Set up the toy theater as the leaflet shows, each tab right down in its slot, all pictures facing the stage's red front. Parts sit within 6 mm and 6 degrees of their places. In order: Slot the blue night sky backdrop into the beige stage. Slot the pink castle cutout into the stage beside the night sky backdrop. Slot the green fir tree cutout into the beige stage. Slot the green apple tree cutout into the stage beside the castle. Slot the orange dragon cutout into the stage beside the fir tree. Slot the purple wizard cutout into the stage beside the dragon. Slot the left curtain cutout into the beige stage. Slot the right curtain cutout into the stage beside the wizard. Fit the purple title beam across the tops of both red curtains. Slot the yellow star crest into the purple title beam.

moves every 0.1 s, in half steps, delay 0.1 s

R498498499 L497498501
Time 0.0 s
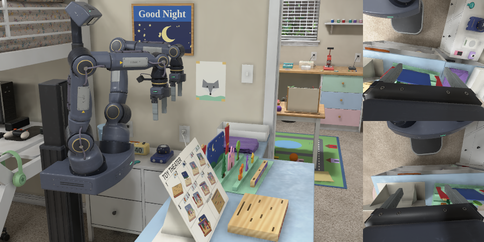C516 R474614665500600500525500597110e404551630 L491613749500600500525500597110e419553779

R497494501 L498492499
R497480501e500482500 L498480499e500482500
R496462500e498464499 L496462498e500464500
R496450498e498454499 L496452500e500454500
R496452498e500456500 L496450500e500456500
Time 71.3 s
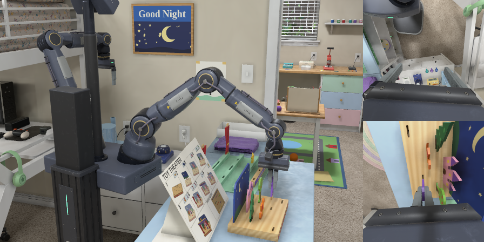C516 R584673609500600500407500537005e524571636 L396600784500600500415500552110e346540723

R497518496
R498510499
hold
R497502501
hold
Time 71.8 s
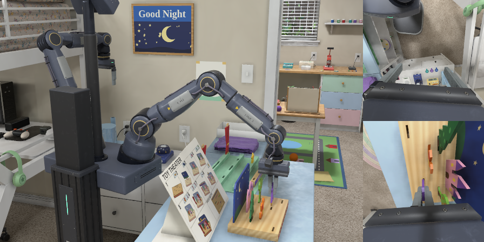C516 R584676609500600500407500537005e525573635 L396600784500600500415500552110e346540723

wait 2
R496500498
R496504498
R497508501
R497510501
R497510501
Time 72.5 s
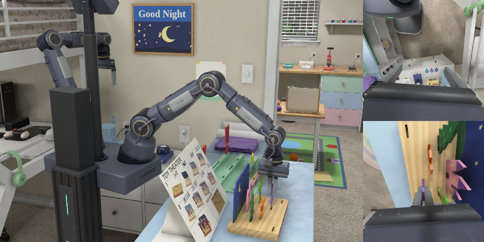C516 R584677609500600500407500537005e525573635 L396600784500600500415500552110e346540723

R498510499
R497510501
R498510499
R497510501
R497510501
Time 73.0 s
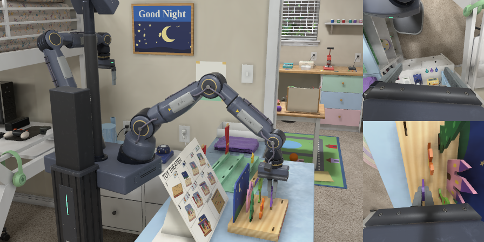C516 R584681609500600499407500537005e527575635 L396600784500600500415500552110e346540723

R497510501
R498510499
R498510499
R498510499
R497506501
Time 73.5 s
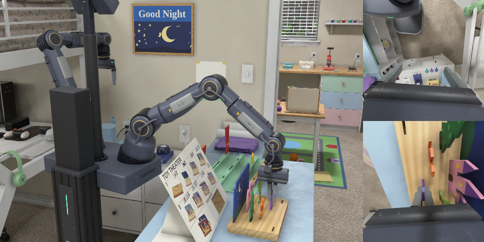C516 R584684609500600500407500537005e527577634 L396600784500600500415500552110e346540723

hold
hold
R498498499
hold
hold
hold
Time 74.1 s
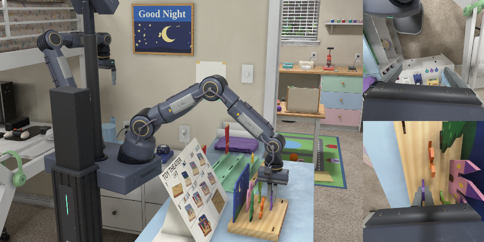C516 R584684609500600500407500537005e528577634 L396600784500600500415500552110e346540723

R498498499500500500510
R498498499500500500508
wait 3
R497498501
R497496501
R497478501
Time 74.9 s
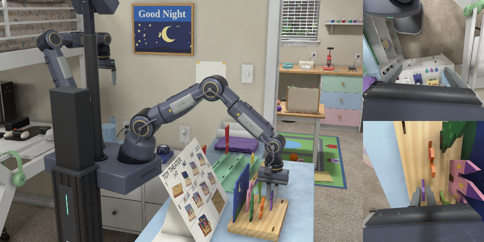C516 R584684609500600500407500537013e528577634 L396600784500600500415500552110e346540723

R497454501
R495424511
R489406523
R479406543
R470414566497500501500
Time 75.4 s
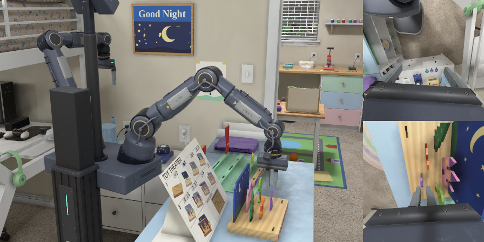C516 R582666613500600499407500537013e520565638 L396600784500600500415500552110e346540723

R465428581494500504500
R463436591491500505503
R461446594490502506500
R458452600488502506505
R457458599486502506500
